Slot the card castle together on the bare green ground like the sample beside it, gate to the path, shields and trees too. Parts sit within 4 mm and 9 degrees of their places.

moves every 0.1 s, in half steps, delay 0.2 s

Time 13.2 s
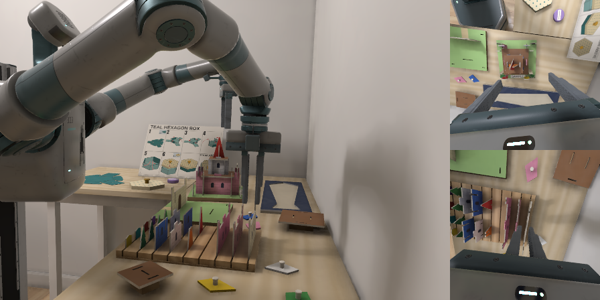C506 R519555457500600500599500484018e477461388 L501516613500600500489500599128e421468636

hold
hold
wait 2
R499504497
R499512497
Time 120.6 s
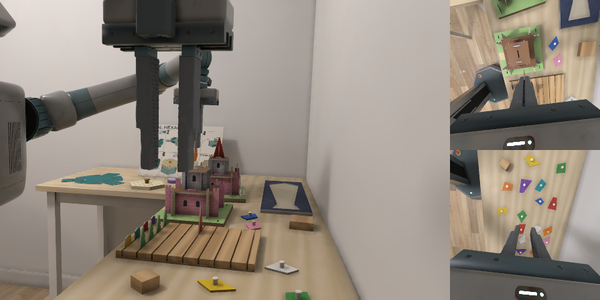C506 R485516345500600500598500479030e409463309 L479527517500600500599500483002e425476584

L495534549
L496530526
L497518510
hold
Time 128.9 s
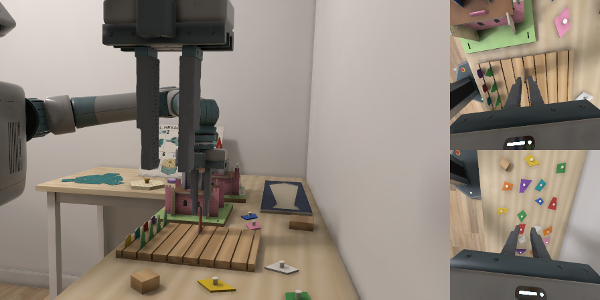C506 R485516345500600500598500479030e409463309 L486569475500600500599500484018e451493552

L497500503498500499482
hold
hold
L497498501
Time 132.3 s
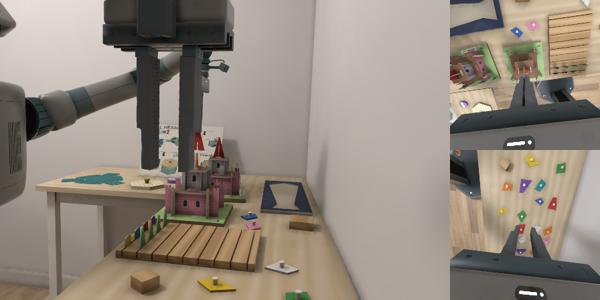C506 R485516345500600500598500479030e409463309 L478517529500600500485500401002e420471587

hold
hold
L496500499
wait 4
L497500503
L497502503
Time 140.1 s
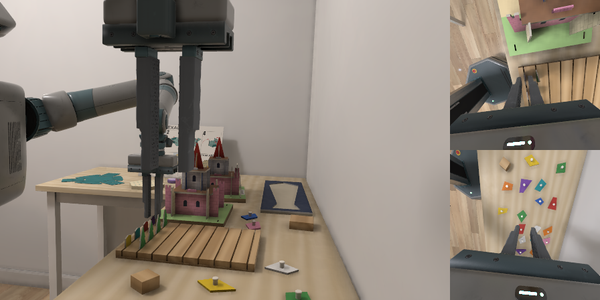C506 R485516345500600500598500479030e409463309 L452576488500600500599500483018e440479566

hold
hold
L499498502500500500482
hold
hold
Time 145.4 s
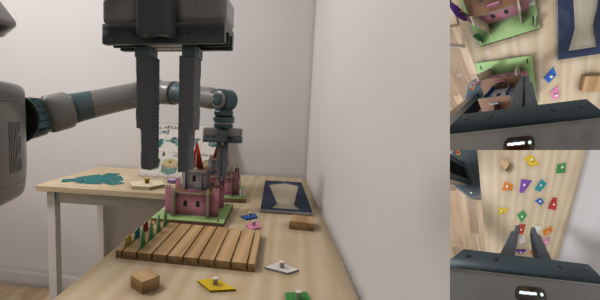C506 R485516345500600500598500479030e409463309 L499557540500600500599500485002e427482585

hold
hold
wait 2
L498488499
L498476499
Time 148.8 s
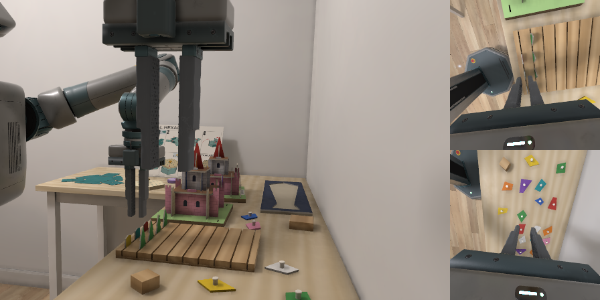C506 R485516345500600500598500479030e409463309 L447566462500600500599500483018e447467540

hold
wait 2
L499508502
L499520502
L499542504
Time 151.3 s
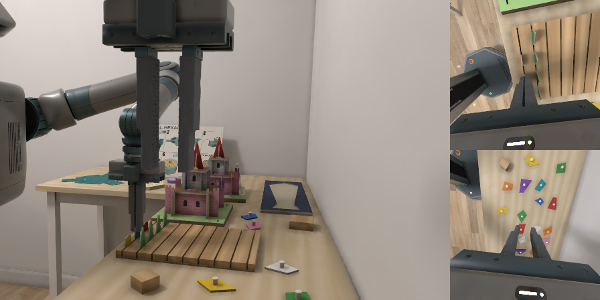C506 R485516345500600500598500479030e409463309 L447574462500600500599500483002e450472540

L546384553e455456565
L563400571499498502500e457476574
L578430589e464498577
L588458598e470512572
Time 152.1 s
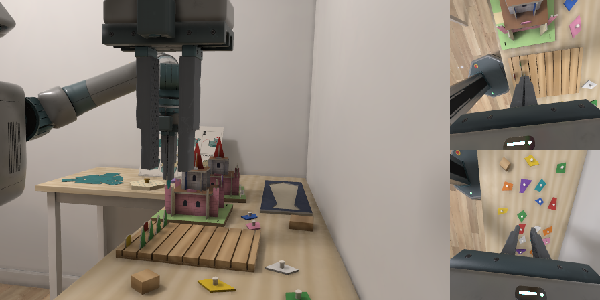C506 R485516345500600500598500479030e409463309 L468545483499600499599501484002e436464563

L591500601501498496500e491528535
L588500598e494524525
L577506586e499522516
L563512571e505526510
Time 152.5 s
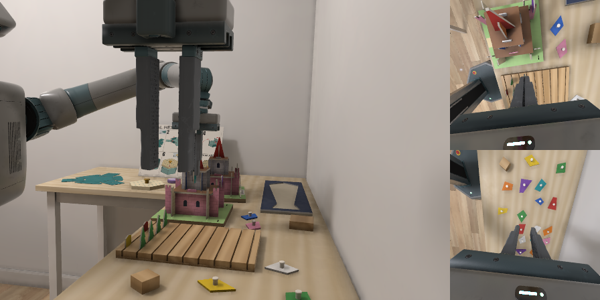C506 R485516345500600500598500479030e409463309 L484545500499600499599501484002e434470570

L543522548e507522504
L524526529
L510518514
hold
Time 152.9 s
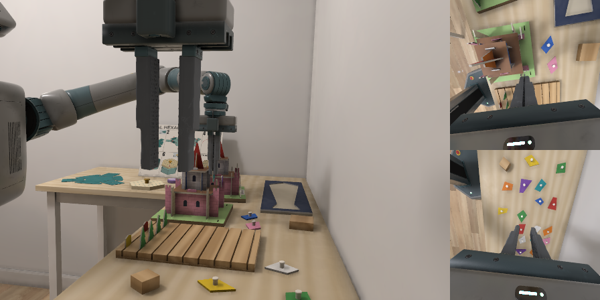C506 R485516345500600500598500479030e409463309 L494548512500600500599500485002e434473572

hold
L497500501
hold
hold
hold
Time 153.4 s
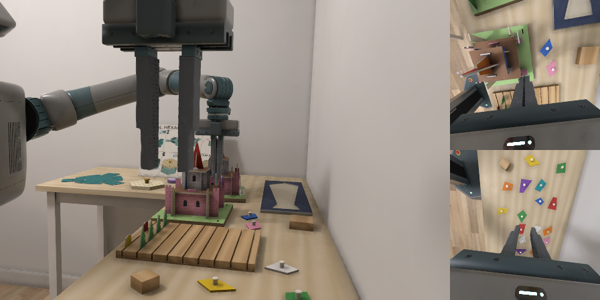C506 R485516345500600500598500479030e409463309 L495550513501600500599499485002e434474572

L497500501
L496504501
L497508501
L497512501
L497512501
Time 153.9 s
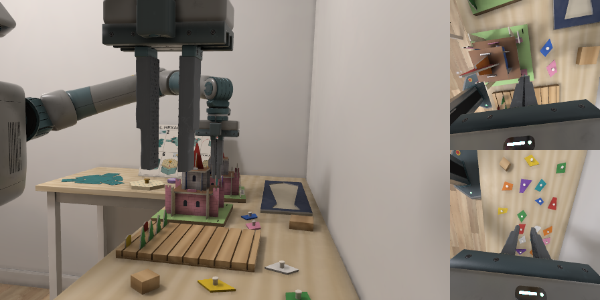C506 R485516345500600500598500479030e409463309 L495551512501600500599499485002e434474572

L497514501
L497512501
L497514501
L497512501
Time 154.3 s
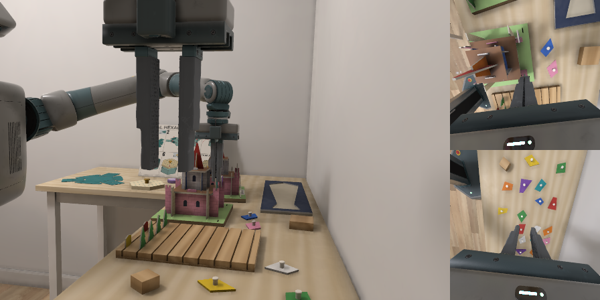C506 R485516345500600500598500479030e409463309 L495553512500600500599500485002e435476573

L497512501
L497512501
L497514501
hold
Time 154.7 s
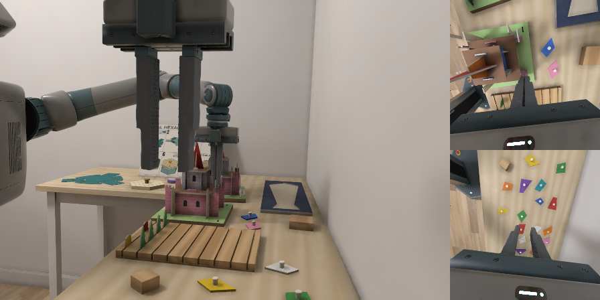C506 R485516345500600500598500479030e409463309 L495556512500600500599500485002e435477573

hold
L497500501
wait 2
L497500501499498502516
hold
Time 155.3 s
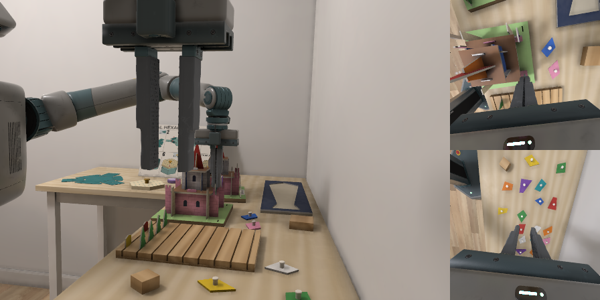C506 R485516345500600500598500479030e409463309 L495557512501600500599499485002e435478573

L497500501500500500500
hold
hold
L499496502500500500500
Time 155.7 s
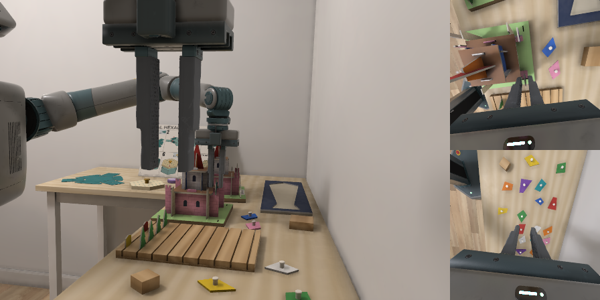C506 R485516345500600500598500479030e409463309 L495557512500600500599500485018e435478573

hold
hold
hold
hold
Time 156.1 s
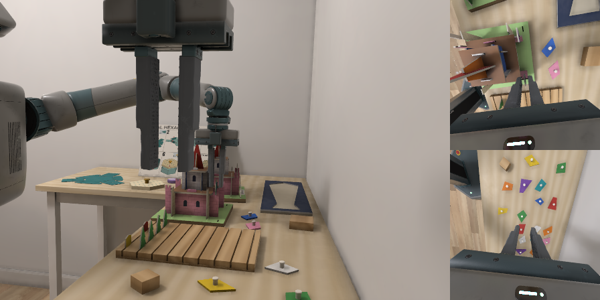C506 R485516345500600500598500479030e409463309 L495557513500600500599500485018e435478573

hold
L497488501
L496472499
L489448490e497474491
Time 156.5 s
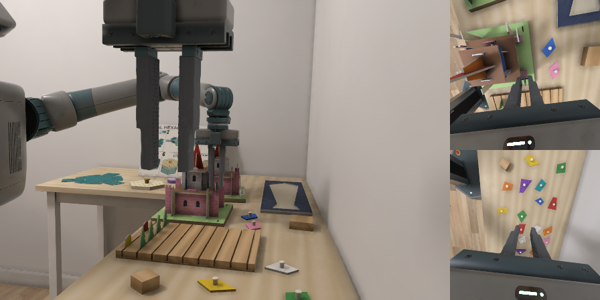C506 R485516345500600500598500479030e409463309 L495557513500600500599500485018e435478573

L478430476e494460485
L459432453e496456480
L443448431e501460473
L426472411e509468465
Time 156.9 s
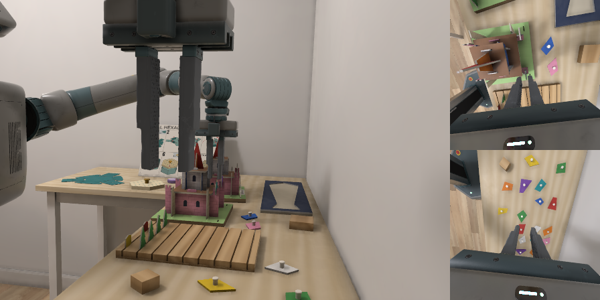C506 R485516345500600500598500479030e409463309 L492547509500600500599500485018e434472571

L419488400e514472458
L415494394e518474451
L412498391499502502500e523474444
L412498391e523472436
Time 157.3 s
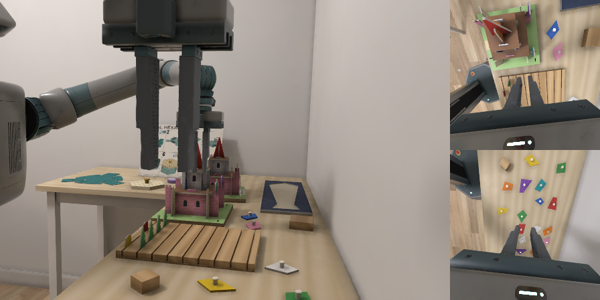C506 R485516345500600500598500479030e409463309 L480544493500600500599500485018e435466565

L411500393
L411508393
L411520393
L414546392e535496406
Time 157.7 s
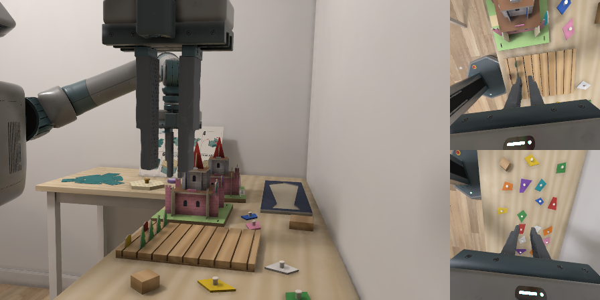C506 R485516345500600500598500479030e409463309 L465544474500600501599500484018e439460553

L416570397498502499500e540508397
L425590408e543524396
L438596425e542538411
L457582450e534542435
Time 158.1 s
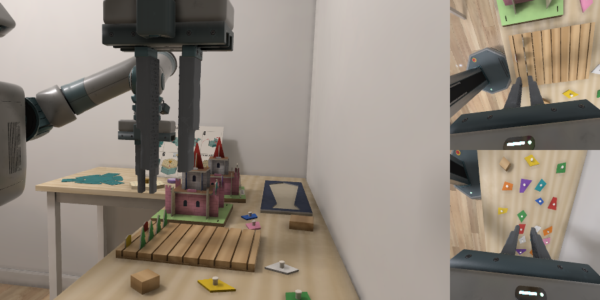C506 R485516345500600500598500479030e409463309 L451554456501600501599500483018e445460536

L473556472e521532461
L487530489e512518483
hold
hold
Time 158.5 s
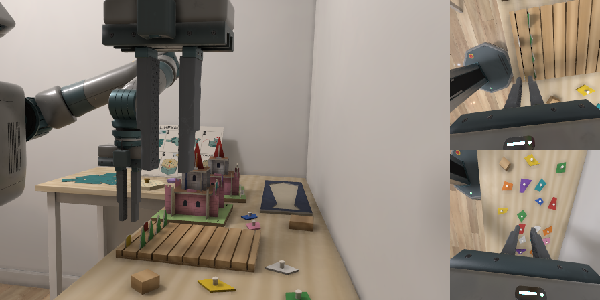C506 R485516345500600500598500479030e409463309 L445566449500600500599500483018e449465527

hold
hold
L499508502
L497520501
L497540503
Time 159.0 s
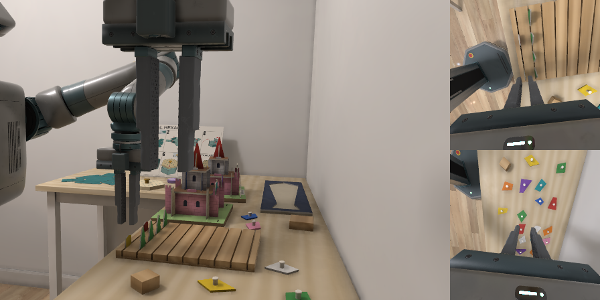C506 R485516345500600500598500479030e409463309 L445566449500600500599500483018e450466527

L497554503
L499554504
L497542501
L497522501500500500500
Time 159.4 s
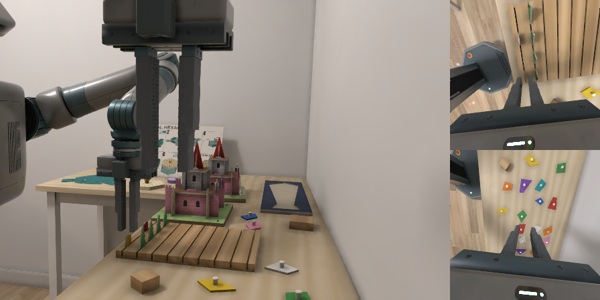C506 R485516345500600500598500479030e409463309 L445574449500600500599500483018e452471525

hold
hold
L497498501500500500482
hold
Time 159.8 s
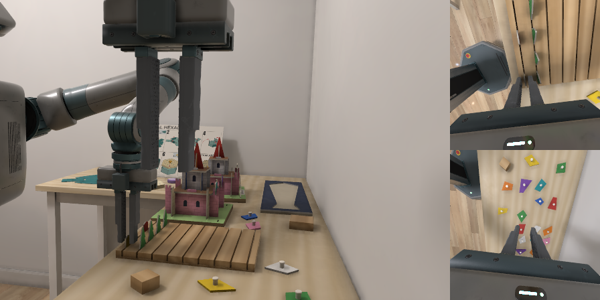C506 R485516345500600500598500479030e409463309 L445578449500600500599500483018e453473525

hold
hold
hold
hold
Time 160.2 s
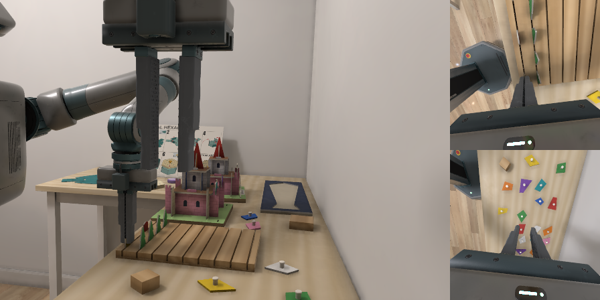C506 R485516345500600500598500479030e409463309 L445578449500600500599500483002e453473525

L499488502
L499472502e492482504
L499442502e486466512
L500416506e477450520
L501390521e468440540
L503380541e459438562
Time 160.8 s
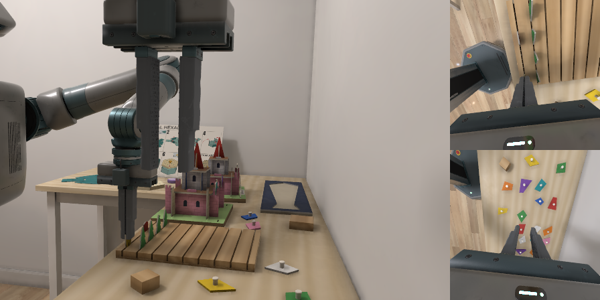C506 R485516345500600500598500479030e409463309 L445572449500600500599500483002e451468526

L510388573e454450590
L514408599e450466614
L517438621e451488625
L520466633e449506629
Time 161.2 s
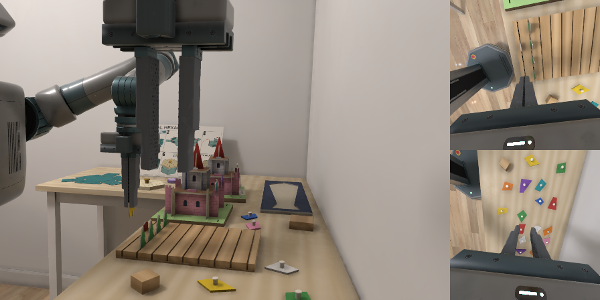C506 R485516345500600500598500479030e409463309 L446555454501600500599499483002e445460535

L520486637502498501500e448520626
L520496637e445528623
L520498637e440532617
L522498638e436534612
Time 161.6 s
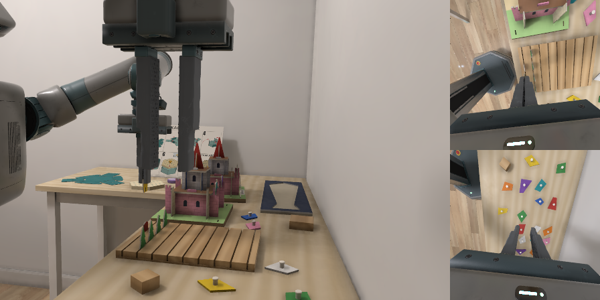C506 R485516345500600500598500479030e409463309 L450547479500600499599500484002e434460563

L520498637e432536606
L520500633e430534597
L516502617
L515504595
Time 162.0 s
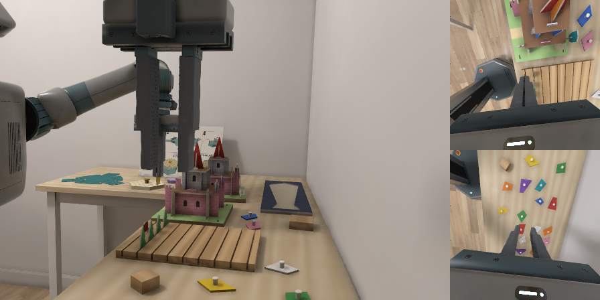C506 R485516345500600500598500479030e409463309 L454547502500600499599500484002e422466582

L510512564
L505518537500498500500
L501516517
hold
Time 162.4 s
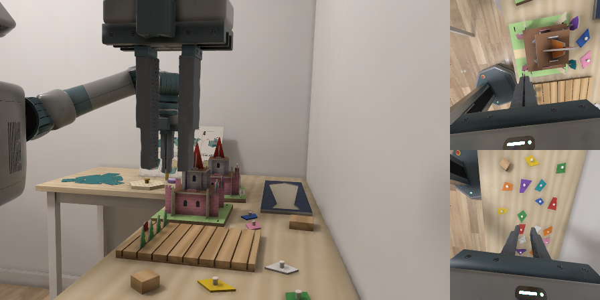C506 R485516345500600500598500479030e409463309 L457548517500600500599500484002e415471591

hold
hold
hold
L496500499
L496504499
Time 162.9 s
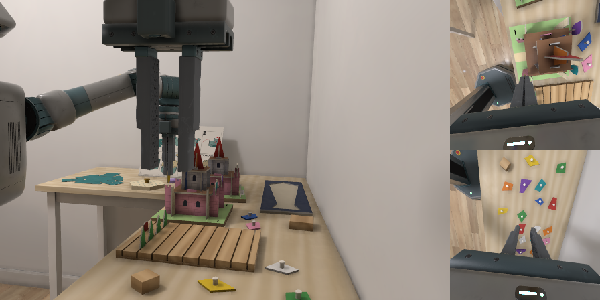C506 R485516345500600500598500479030e409463309 L457550519500600500599500485002e415472592

L496508499
L498510499
L497512501
L499512502
L497512501
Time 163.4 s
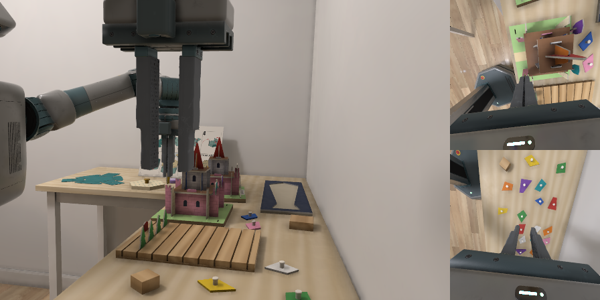C506 R485516345500600500598500479030e409463309 L457551518500600500599500485002e415473592

L499512502
L497514501
L497514501
L498514499
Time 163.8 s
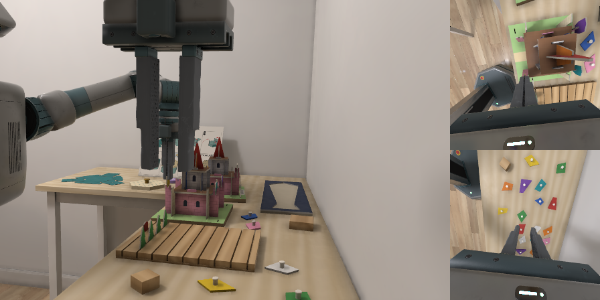C506 R485516345500600500598500479030e409463309 L457554518500600500599500485002e415474592

L498512499
L498510499
L497506501
hold
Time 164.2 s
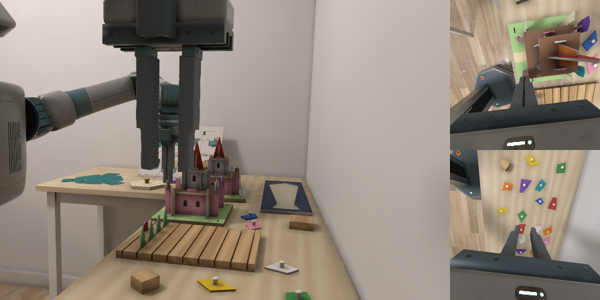C506 R485516345500600500598500479030e409463309 L457556518500600500599500485002e416475592

hold
L497500501500500500516
hold
hold
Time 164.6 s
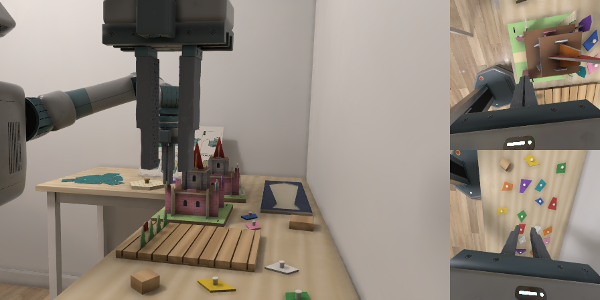C506 R485516345500600500598500479030e409463309 L457557518500600500599500485002e416476592

hold
hold
hold
hold
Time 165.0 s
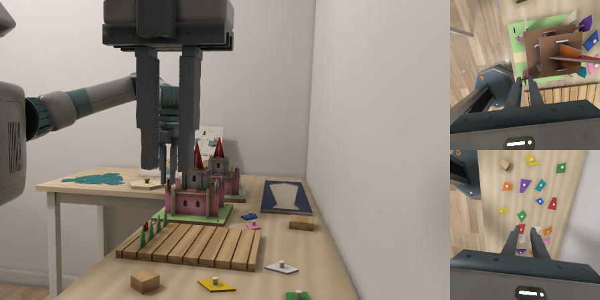C506 R485516345500600500598500479030e409463309 L457557518500600500599500485018e416476592

hold
hold
L498486499
L499474497e498480493
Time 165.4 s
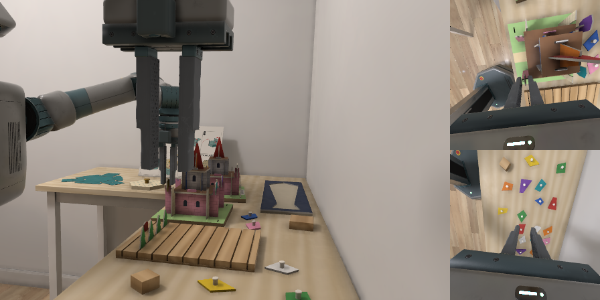C506 R485516345500600500598500479030e409463309 L457557518500600500599500485018e416476592

L497452489
L494440473
L487446443
L483464417
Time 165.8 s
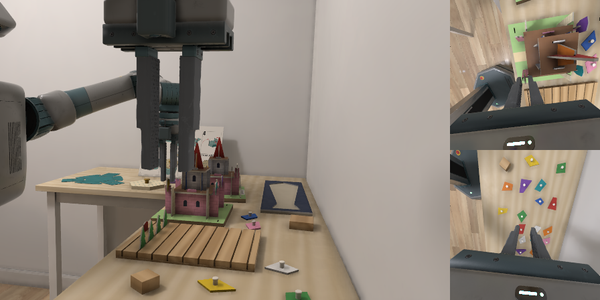C506 R485516345500600500598500479030e409463309 L457552517500600500599500485018e416471590

L479488390500502500500e562462421
L477506377
L475532370500502500500
L475558372
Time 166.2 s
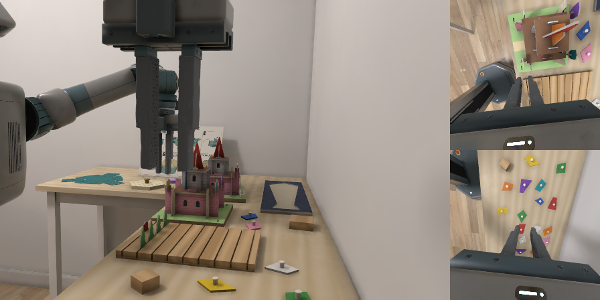C506 R485516345500600500598500479030e409463309 L454547503500600500599500484018e425465578

L477580385e584518391
L481590405498502499500e574530404
L487576437
L491556463
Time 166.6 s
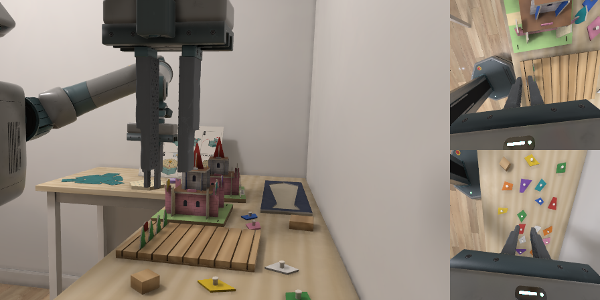C506 R485516345500600500598500479030e409463309 L451557481500600501599500484018e439466559

L495528484
hold
hold
hold
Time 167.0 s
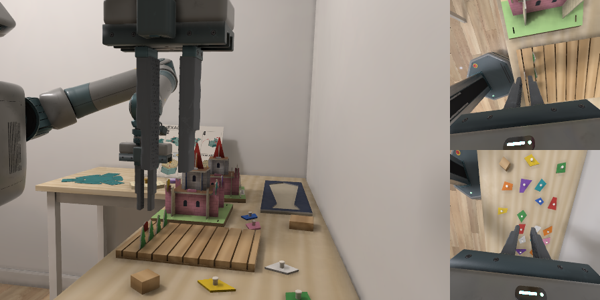C506 R485516345500600500598500479030e409463309 L449566475500600500599500483018e443469554

L499508502
L499522504
L499542504
L497556503
